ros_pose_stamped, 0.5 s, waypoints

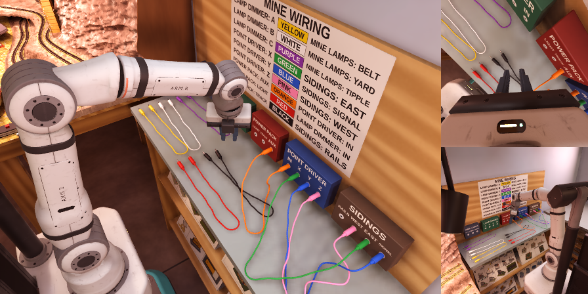R 512 46 120, 14 21 -97, 82 -58 -1, 21. Camera 150 -527 727, 36 62 -69, 86 -52 -2
pose: {position: {x: 0.5119, y: 0.0457, z: 0.1197}, orientation: {x: -0.881, y: -0.456, z: -0.112, w: 0.061}}
gripper: {position: 0.0207}

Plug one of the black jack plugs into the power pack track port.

pose: {position: {x: 0.4804, y: 0.0905, z: 0.1168}, orientation: {x: -0.715, y: -0.687, z: -0.091, w: 0.093}}
